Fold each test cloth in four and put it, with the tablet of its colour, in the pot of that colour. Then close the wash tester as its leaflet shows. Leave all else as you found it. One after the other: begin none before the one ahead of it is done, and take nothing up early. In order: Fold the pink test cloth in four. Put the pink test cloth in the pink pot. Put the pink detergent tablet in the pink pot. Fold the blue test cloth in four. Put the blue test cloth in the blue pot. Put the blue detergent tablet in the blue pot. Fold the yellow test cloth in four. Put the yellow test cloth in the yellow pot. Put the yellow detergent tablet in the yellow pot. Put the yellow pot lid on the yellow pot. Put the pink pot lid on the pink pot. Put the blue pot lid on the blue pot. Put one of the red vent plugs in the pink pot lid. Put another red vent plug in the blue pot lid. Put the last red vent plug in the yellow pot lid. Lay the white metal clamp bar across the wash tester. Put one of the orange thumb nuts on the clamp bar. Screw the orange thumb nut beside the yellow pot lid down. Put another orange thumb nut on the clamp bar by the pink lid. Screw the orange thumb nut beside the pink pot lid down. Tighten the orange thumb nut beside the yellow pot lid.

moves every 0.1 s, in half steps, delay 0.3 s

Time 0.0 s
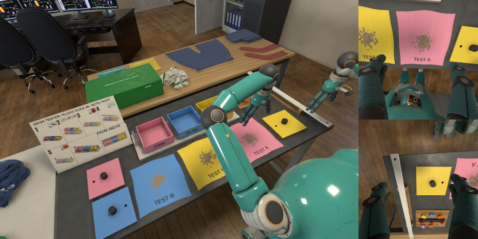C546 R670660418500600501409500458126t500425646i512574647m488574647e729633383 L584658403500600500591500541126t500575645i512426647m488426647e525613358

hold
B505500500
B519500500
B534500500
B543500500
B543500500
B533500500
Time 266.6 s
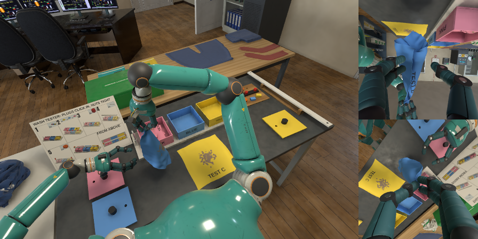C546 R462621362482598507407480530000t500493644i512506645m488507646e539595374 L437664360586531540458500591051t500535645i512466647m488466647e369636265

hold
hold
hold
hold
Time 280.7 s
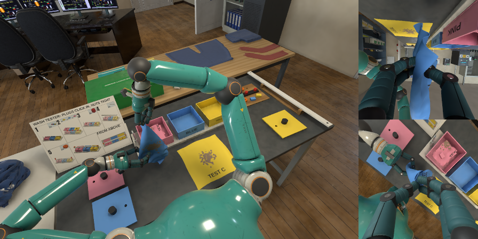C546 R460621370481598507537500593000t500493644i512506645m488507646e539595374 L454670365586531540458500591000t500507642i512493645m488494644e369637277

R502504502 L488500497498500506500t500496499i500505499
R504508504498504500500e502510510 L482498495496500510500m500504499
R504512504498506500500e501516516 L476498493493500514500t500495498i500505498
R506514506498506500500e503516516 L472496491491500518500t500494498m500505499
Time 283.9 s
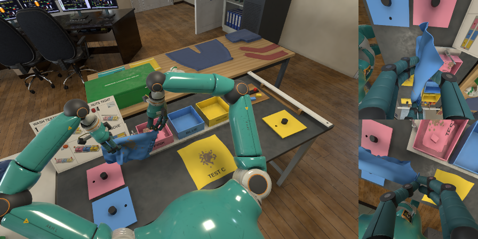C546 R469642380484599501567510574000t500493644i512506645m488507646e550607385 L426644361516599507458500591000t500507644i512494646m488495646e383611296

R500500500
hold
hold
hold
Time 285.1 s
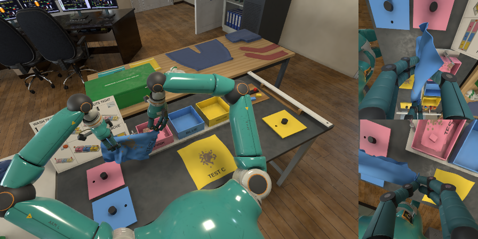C546 R470642380484599501568510573000t500493644i512506645m488507646e550607385 L426643361513599506458500591000t500507644i512494646m488495646e384611297

B472500500
B461500500
B460499501
B470499501
B487500500
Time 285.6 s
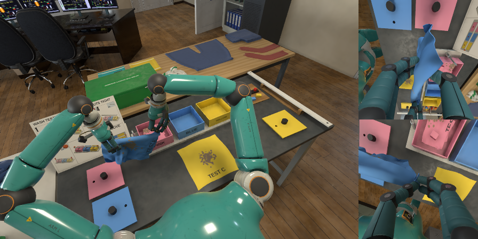C546 R472643374484599501568510573000t500493644i512506645m488507646e554607376 L429643355513599505458501591000t500507644i512494646m488495646e389611288

hold
hold
hold
hold
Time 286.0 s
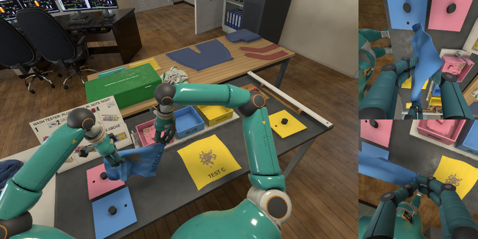C546 R478642363484599501568510573000t500493644i512506645m488507646e558607369 L435643343513599506458500591000t500507644i512494646m488495646e392611280

hold
hold
hold
hold
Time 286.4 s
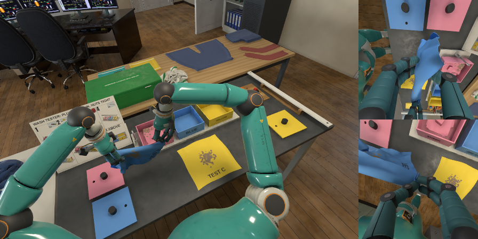C546 R477642364484599501568510573000t500493644i512506645m488507646e558607369 L434643345513599506457500591000t500507644i512494646m488495646e392611280

hold
hold
hold
hold
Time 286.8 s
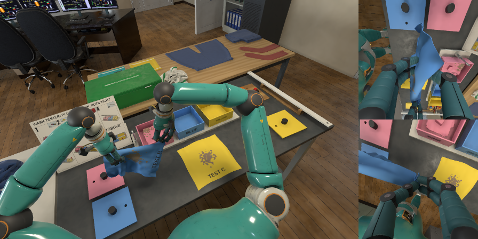C546 R477642364484599501568510573000t500493644i512506645m488507646e558607369 L434643345513599506458500591000t500507644i512494646m488495646e392611280

hold
hold
hold
hold
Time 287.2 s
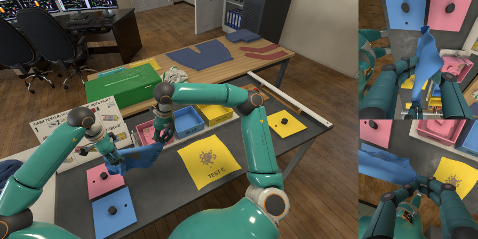C546 R477642364484599501568510573000t500493644i512506645m488507646e558607369 L434643345513599506458500591000t500507644i512494646m488495646e392611280

hold
hold
hold
hold
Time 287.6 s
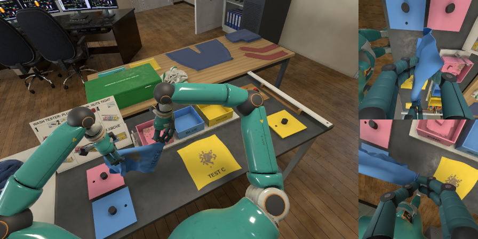C546 R477642364484599501568510573000t500493644i512506645m488507646e558607369 L434643345513599506458500591000t500507644i512494646m488495646e392611280

hold
hold
hold
hold
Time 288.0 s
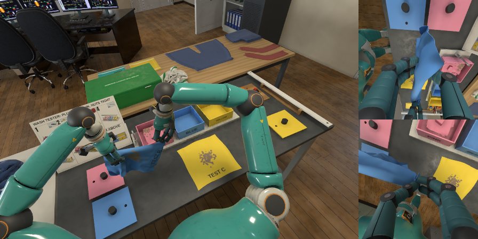C546 R477642364484599501568510573000t500493644i512506645m488507646e558607369 L434643345513599506458500591000t500507644i512494646m488495646e392611280

hold
hold
hold
hold
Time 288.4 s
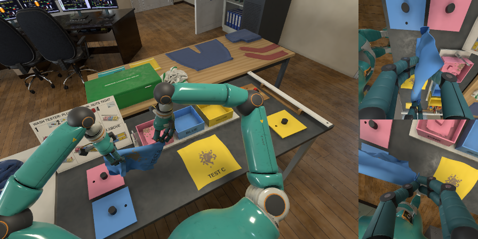C546 R477642364484599501568510573000t500493644i512506645m488507646e558607369 L434643345513599506457500591000t500507644i512494646m488495646e392611280

hold
hold
hold
hold
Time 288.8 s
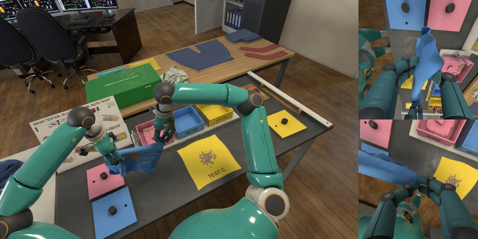C546 R477642364484599501568510573000t500493644i512506645m488507646e558607369 L434643345513599506457500591000t500507644i512494646m488495646e392611280

hold
hold
hold
hold
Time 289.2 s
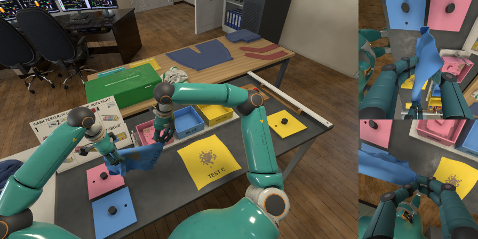C546 R477642364484599501568510573000t500493644i512506645m488507646e558607369 L434643345513599506458500591000t500507644i512494646m488495646e392611280

hold
hold
hold
R500500510 L500500510
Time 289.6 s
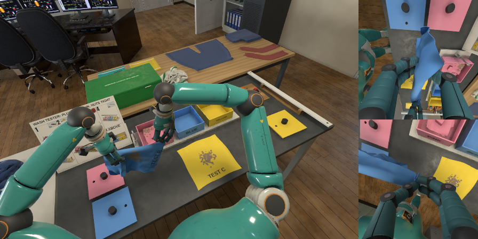C546 R477642364484599501568510573000t500493644i512506645m488507646e558607369 L434643345513599506458500591000t500507644i512494646m488495646e392611280

R501500522 L501500522
R502502542 L502502540
R503504558498500498500 L501502556
R503506566 L503504564
